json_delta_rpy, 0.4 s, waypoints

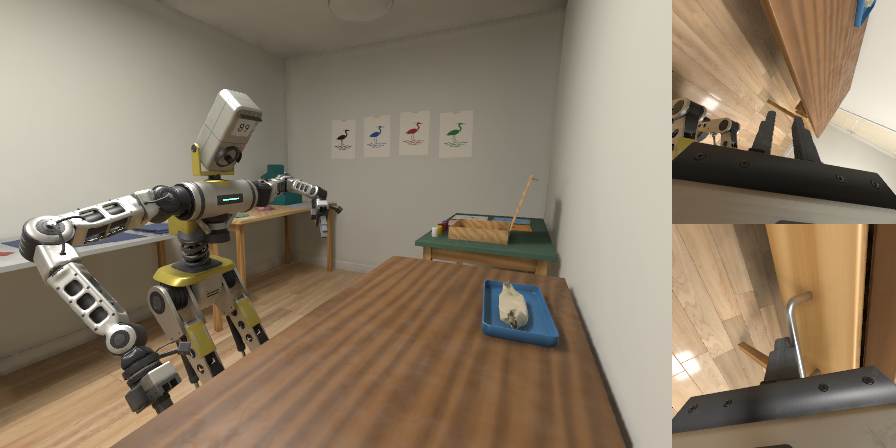R 438 -493 700, 66 0 -75, 75 -1 66, 0. L 329 268 949, 48 -59 -66, 41 -51 76, 24. Base. Camera 972 -856 1203, -46 87 -17, 88 47 0

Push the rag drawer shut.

{"right": {"position": {"x": 1.2, "y": -0.7, "z": -2.2}, "rotation": {"roll": -0.2, "pitch": 0.4, "yaw": -0.3}, "grip": 0.03}, "left": {"position": {"x": 1.5, "y": -0.4, "z": 0.0}, "rotation": {"roll": 0.0, "pitch": 0.1, "yaw": 0.0}}, "base": {"forward": 0.5, "left": 0.0, "turn_left": 0.1}}
